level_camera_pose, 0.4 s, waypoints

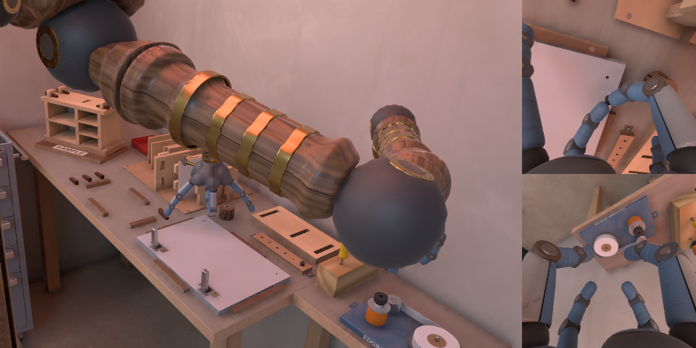R 341 528 851, 29 95 9, 50 -23 83, 70, tips 0 -45 179, 45 0 179, 0 45 179, -45 0 179. L -83 764 1366, 3 100 1, -21 0 98, 6, tips 0 13 163, 131 0 168, 0 -13 163, -132 0 168. Base. Camera 822, 4 41 91, 99 -10 0
R585632463529595509550477583070t500500500i500500500m500500500r500500500 L479691592503600501479500598006t500500500i500500500m500500500r500500500 B500500500

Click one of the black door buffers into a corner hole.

Rm501500500 L474694594500600499479501598000t500497499m500503497
